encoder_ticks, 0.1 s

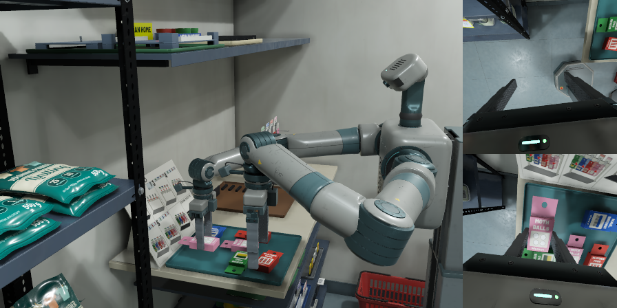R joints 84 -4 -88 56 84 -88 -115, 697 96 87, 0 -1 -100, -10 -99 1, 57. L joints 102 79 -83 120 102 -106 43, 444 460 267, 0 0 -100, 0 -100 0, 128. Torso joints 748. Base. Camera 262 1459 788, 23 -94 -26, -97 -23 -2
3007,2004,1043,2680,3002,1041,742,57,3213,2946,1107,3413,3209,847,2537,128,748,0,0,2048

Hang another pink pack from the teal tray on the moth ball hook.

3007,2010,1043,2690,3002,1042,745,55,3216,2943,1108,3418,3211,845,2545,128,748,-3,-9,2048
